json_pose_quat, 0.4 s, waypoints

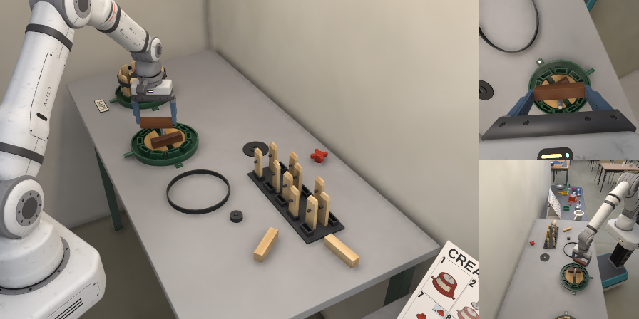R 613 212 139, 0 0 -100, -60 80 0, 96. Base. Camera -175 -759 896, 62 51 -60, 62 -78 -2
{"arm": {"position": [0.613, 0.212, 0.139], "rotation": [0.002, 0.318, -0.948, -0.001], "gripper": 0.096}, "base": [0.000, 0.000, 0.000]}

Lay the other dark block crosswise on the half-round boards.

{"arm": {"position": [0.668, 0.268, 0.134], "rotation": [0.000, 0.465, -0.885, -0.002], "gripper": 0.088}}
